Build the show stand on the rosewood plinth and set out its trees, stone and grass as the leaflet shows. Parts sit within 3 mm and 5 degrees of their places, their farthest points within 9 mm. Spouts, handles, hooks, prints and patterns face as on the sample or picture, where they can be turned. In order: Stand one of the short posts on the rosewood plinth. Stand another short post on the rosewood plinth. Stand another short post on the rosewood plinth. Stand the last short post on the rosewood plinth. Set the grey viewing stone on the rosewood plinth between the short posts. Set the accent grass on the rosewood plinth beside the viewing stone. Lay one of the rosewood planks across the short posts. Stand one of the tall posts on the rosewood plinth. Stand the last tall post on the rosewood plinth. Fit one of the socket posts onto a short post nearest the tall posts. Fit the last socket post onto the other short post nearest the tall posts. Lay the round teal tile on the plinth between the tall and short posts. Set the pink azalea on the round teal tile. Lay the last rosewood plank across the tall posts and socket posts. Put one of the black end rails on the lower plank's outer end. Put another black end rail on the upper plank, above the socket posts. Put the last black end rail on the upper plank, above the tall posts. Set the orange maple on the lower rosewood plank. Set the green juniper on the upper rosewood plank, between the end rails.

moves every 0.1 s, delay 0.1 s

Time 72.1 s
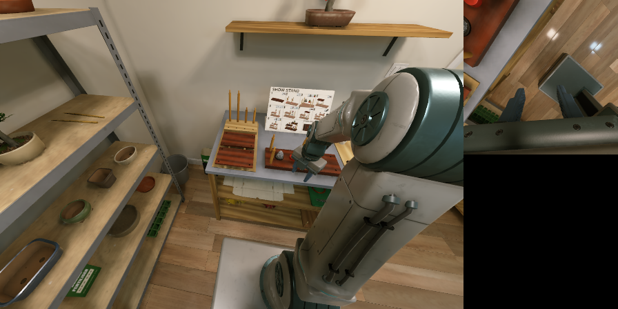C546 R568632347503600502559500420050e543519282

R485516517508478500500
R481519521510473499500
R479520522512471498500
R478519522512470497500
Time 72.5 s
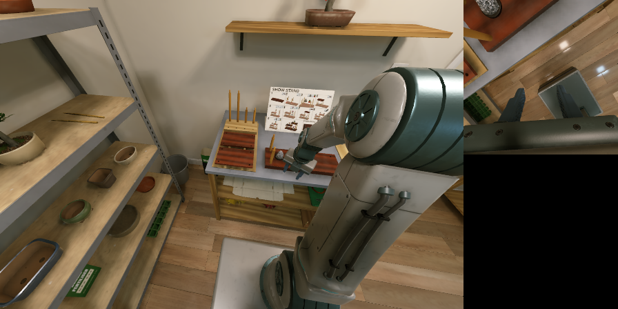C546 R561639355501599515583508444050e544520285

R478517522512471496500
R477517522513471495518
R476515521514472493500
R477514521515473490500
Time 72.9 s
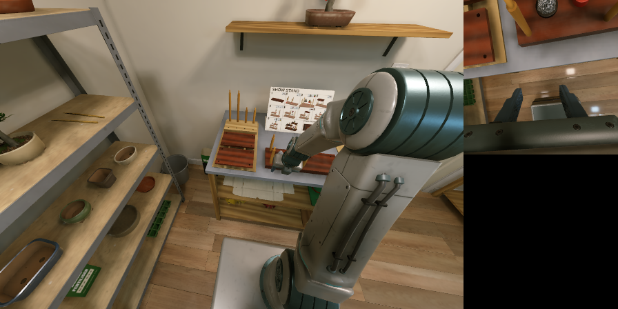C546 R552647364497595532599508485068e546522291

R477511520516475488500
R477509519517477487500
R477506518519479485500
R477504517520481483500
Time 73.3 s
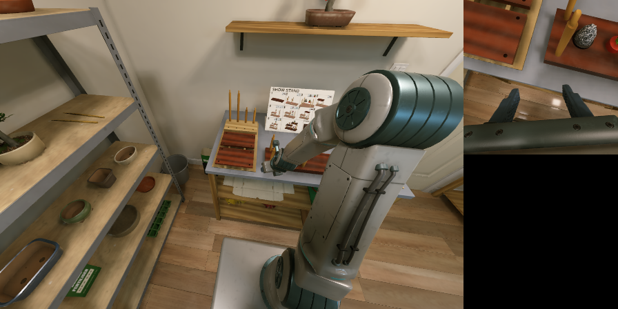C546 R543651372498585553597489521068e549525297

R478502515520484482500
R479500513520485480500e479513526
R479499512519486478500e477516528
R478499511518487477500e472519529
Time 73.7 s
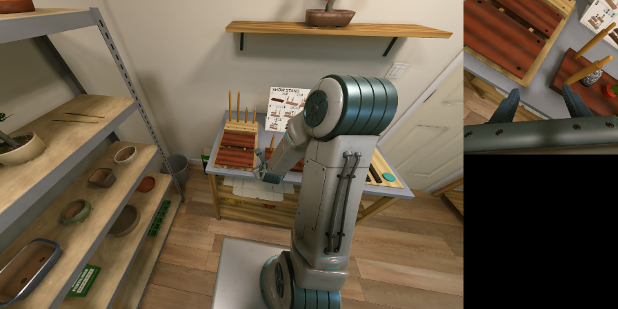C546 R534652378504566575582456535068e541529307

R476499508517488476500e467521528
R476498506516489474500e464523525
R476498504515491473500
R475498503513492472500
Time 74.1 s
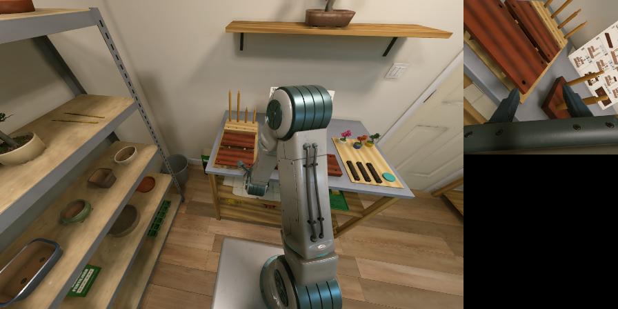C546 R524651382509544589554422533068e528537318

R475498502512493471500
R476498500511494472500
R481499499509496477500
R486499498506498483500
